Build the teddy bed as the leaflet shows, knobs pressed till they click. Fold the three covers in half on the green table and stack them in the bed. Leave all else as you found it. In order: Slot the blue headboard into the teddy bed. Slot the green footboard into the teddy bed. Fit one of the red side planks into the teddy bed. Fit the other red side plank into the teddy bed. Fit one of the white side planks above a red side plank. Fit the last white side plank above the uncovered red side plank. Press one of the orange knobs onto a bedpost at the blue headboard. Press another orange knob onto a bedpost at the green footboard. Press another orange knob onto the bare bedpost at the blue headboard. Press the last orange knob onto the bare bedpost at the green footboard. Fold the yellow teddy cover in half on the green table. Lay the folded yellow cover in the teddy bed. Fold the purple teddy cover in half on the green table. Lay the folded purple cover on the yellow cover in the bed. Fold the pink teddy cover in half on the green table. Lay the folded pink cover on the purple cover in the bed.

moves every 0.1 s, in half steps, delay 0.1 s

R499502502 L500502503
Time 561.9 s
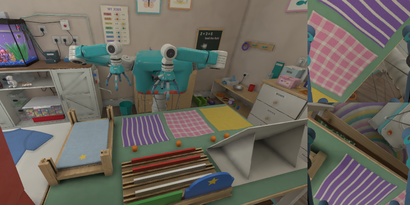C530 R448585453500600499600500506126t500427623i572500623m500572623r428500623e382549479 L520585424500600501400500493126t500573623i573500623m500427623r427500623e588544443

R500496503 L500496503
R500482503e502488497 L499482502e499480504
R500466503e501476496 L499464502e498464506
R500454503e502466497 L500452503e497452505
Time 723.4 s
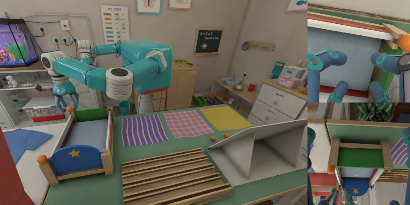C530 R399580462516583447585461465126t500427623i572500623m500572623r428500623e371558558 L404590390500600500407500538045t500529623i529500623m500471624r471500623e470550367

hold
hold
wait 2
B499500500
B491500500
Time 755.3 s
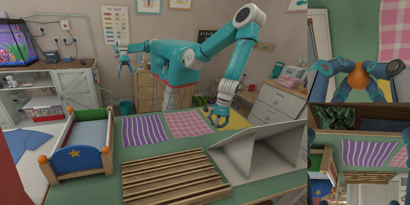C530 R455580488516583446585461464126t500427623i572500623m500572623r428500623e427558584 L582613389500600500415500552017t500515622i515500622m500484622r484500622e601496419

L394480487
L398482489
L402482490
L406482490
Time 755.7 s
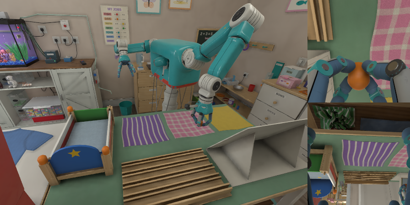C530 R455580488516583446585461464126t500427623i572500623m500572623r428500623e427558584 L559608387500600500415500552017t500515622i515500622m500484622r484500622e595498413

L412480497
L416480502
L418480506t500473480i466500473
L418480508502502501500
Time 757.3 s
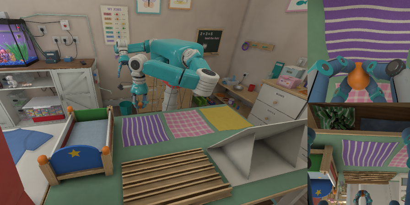C530 R455580488516583446585461464126t500427623i572500623m500572623r428500623e427558584 L483593402501600500416501554017t500514622i515500622m500484622r484500622e554554385

L414502535i467499474r536499472e416492519
L413502537
L412502538
L413504539
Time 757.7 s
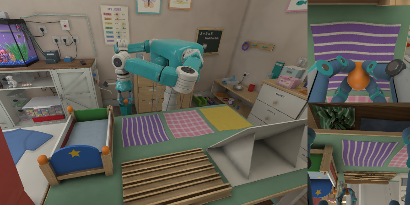C530 R455580488516583446585461464126t500427623i572500623m500572623r428500623e427558584 L464593409501600500416501554017t500514622i515500622m500484622r484500622e534553389

L419506538
L427508534
L442512523
L460520516
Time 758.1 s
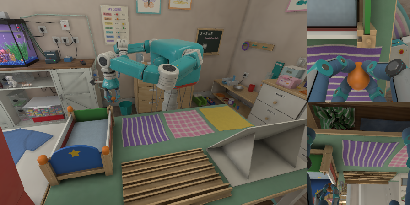C530 R455580488516583446585461464126t500427623i572500623m500572623r428500623e427558584 L446594417501600500416501554017t500514622i515500622m500484622r484500622e517554399

L474528509
L485530504
L494520501499500502500
hold
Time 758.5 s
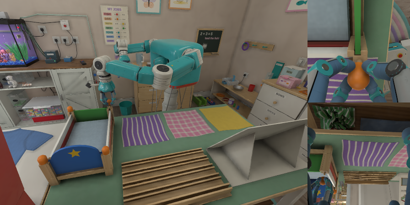C530 R455580488516583446585461464126t500427623i572500623m500572623r428500623e427558584 L441600418501600500416500554017t500514622i515500622m500484622r484500622e511556403

hold
Li467499474m501538468r535499472
hold
L503502502
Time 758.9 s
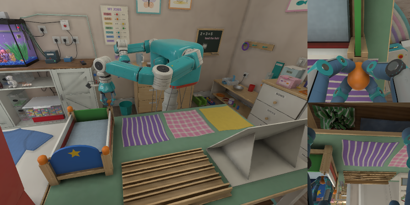C530 R455580488516583446585461464126t500427623i572500623m500572623r428500623e427558584 L441600418500600500416500554017t500514622i515500622m500484622r484500622e511556403

L502504504
L502506504i467499474m501538468r535499472
L502508504i467499474m501538468r535499472
L502508501t500472480i467499474m501538468r535499472
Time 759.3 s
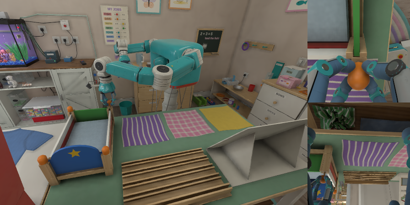C530 R455580488516583446585461464126t500427623i572500623m500572623r428500623e427558584 L441601419500600500416500554017t500514622i515500622m500484622r484500622e511556403

L502508501i467499475m501538468r535499472
L502510501i467499475m501538468r535499472
L502510501i467499475m501538468r535499472
L502510501i467499475m501538468r535499472
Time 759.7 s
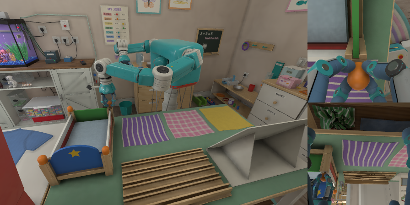C530 R455580488516583446585461464126t500427623i572500623m500572623r428500623e427558584 L441602419500600500416500554017t500514622i515500622m500484622r484500622e511557403

L502510501i467499475m501538468r535499472
L502510501i467499475m501538468r535499473
L502510501i467499475m501538468r535499473
L502510501i467498475m501538468r535499473
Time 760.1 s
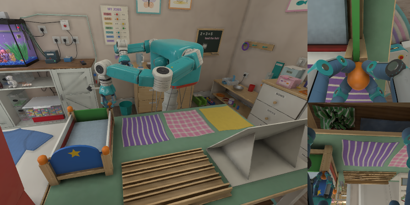C530 R455580488516583446585461464126t500427623i572500623m500572623r428500623e427558584 L441604419500600500416500554017t500514622i515500622m500484622r484500622e511558403

L502510501t500471478i465499472m501540465r537499470
Lt500468474i462499466m501542459r540499464
Lt500466470i459499461m501544453r542499458
L502502501t500465468i458499458m501545450r543499455
Li458499458m501545450r543499455
Li459499458m501545450r543499455
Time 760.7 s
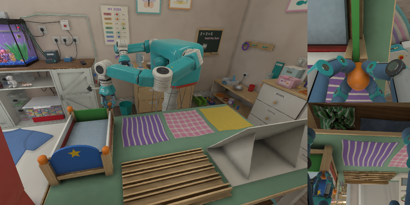C530 R455580488516583446585461464126t500427623i572500623m500572623r428500623e427558584 L441604419500600500416500554017t500514622i515500622m500484622r484500622e511558403

hold
Li459499458m501545450r543499455
Li459499458m501545450r543499455
Li459499458m501545450r543499455
L503504502i459499458m501545450r543499455
L503506502i459499458m501545450r543499455
L504508501i459499458m501545450r543499455
L504510501i459499458m501545450r543499456
L502512501i459499458m501545450r543499456
L502514501i459499459m501545450r543499456
L503516502i459499459m501545450r543499456
Li459499459m501545450r543499456
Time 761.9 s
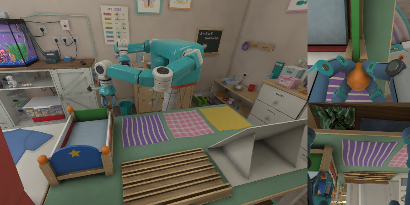C530 R455580488516583446585461464126t500427623i572500623m500572623r428500623e427558584 L441605419500600500416500554017t500514622i515500622m500484622r485500622e511558403

L503518500i459498459m501545450r543499456
L503520500i459498459m501545450r543499456
L503522502i459498459m501545450r543499456
L503522502i459498458m501545450r543499456
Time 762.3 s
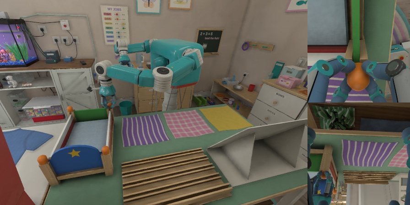C530 R455580488516583446585461464126t500427623i572500623m500572623r428500623e427558584 L441605419500600500416500554017t500514622i515500622m500484622r485500622e511559403

L503524502i458498459m501545451r543498457
L503526502t500466470i458500455m500545453r543500454
L503528502
L503530502
